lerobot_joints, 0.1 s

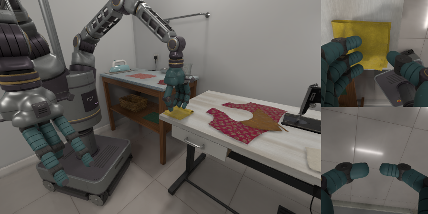R joints 22 24 -19 114 -16 30 -9, 478 -567 181, 0 -1 -100, 96 -28 0, 20, tips 0 -26 208, 37 164 206, 0 23 211, -37 164 206. L joints -22 62 -13 71 -10 52 84, 806 -17 170, 1 0 -100, -46 -89 0, 54, tips 0 42 232, 37 -39 234, 0 -40 234, -37 -40 234. Torso joints 44. Camera 943 -834 514, -25 88 -39, 96 27 -2
{"right_j1.pos": 22.3, "right_j2.pos": 24.2, "right_j3.pos": -18.7, "right_j4.pos": 114.2, "right_j5.pos": -16.3, "right_j6.pos": 30.5, "right_j7.pos": -9.5, "right_grip.pos": 10, "right_thumb_x.pos": 0.0, "right_thumb_y.pos": -25.8, "right_thumb_z.pos": 208.2, "right_index_x.pos": 36.8, "right_index_y.pos": 163.9, "right_index_z.pos": 206.1, "right_middle_x.pos": 0.0, "right_middle_y.pos": 22.9, "right_middle_z.pos": 210.9, "right_ring_x.pos": -36.8, "right_ring_y.pos": 164.2, "right_ring_z.pos": 206.3, "left_j1.pos": -21.7, "left_j2.pos": 62.4, "left_j3.pos": -13.1, "left_j4.pos": 71.4, "left_j5.pos": -10.0, "left_j6.pos": 52.0, "left_j7.pos": 83.8, "left_grip.pos": 27, "left_thumb_x.pos": 0.0, "left_thumb_y.pos": 42.5, "left_thumb_z.pos": 231.6, "left_index_x.pos": 36.8, "left_index_y.pos": -39.3, "left_index_z.pos": 234.3, "left_middle_x.pos": 0.0, "left_middle_y.pos": -39.6, "left_middle_z.pos": 234.4, "left_ring_x.pos": -36.8, "left_ring_y.pos": -39.9, "left_ring_z.pos": 234.3, "t1.pos": 43.9}

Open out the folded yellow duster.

{"right_j1.pos": 22.3, "right_j2.pos": 24.2, "right_j3.pos": -18.7, "right_j4.pos": 114.2, "right_j5.pos": -16.3, "right_j6.pos": 30.5, "right_j7.pos": -9.5, "right_grip.pos": 10, "right_thumb_x.pos": 0.0, "right_thumb_y.pos": -25.7, "right_thumb_z.pos": 208.3, "right_index_x.pos": 36.9, "right_index_y.pos": 164.8, "right_index_z.pos": 206.1, "right_middle_x.pos": 0.0, "right_middle_y.pos": 23.2, "right_middle_z.pos": 211.0, "right_ring_x.pos": -36.9, "right_ring_y.pos": 164.5, "right_ring_z.pos": 205.9, "left_j1.pos": -21.2, "left_j2.pos": 62.0, "left_j3.pos": -12.3, "left_j4.pos": 72.5, "left_j5.pos": -11.1, "left_j6.pos": 51.4, "left_j7.pos": 80.5, "left_grip.pos": 27, "left_thumb_x.pos": 0.0, "left_thumb_y.pos": 43.0, "left_thumb_z.pos": 231.7, "left_index_x.pos": 36.9, "left_index_y.pos": -40.0, "left_index_z.pos": 234.5, "left_middle_x.pos": 0.0, "left_middle_y.pos": -40.0, "left_middle_z.pos": 234.5, "left_ring_x.pos": -36.9, "left_ring_y.pos": -40.4, "left_ring_z.pos": 234.4, "t1.pos": 43.9}
